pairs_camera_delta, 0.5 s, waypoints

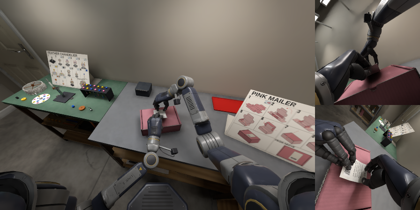R 23 27 678, 0 68 73, -98 -14 13, 24, tips 15 27 124, 21 66 126, 4 67 125, -12 67 122, -27 69 109. L 21 74 619, 21 -31 93, 8 95 30, 0, tips 15 -41 124, 21 -51 125, 4 -51 126, -12 -46 121, -27 -49 109. Base. Head 0 47. Camera 1423, 0 -68 -73

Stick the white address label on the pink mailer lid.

R: position x=-2 y=+13 z=+13 rotation rx=+0.1 ry=-0.1 rz=+0.1 grip=+1 thumb thumb_x=+0 thumb_y=-1 thumb_z=+0 index index_x=+0 index_y=-1 index_z=+0 middle middle_x=+0 middle_y=+0 middle_z=+0 ring ring_x=+0 ring_y=+0 ring_z=+0 little little_x=+0 little_y=+0 little_z=+0 | L: position x=+0 y=+0 z=+0 rotation rx=+0.0 ry=-0.1 rz=+0.0 thumb thumb_x=+0 thumb_y=-13 thumb_z=-5 index index_x=-1 index_y=+10 index_z=-5 middle middle_x=+0 middle_y=+5 middle_z=-2 ring ring_x=+0 ring_y=+0 ring_z=+0 little little_x=-1 little_y=-1 little_z=+0 | base forward=+0 left=+0 turn_left=+0.0
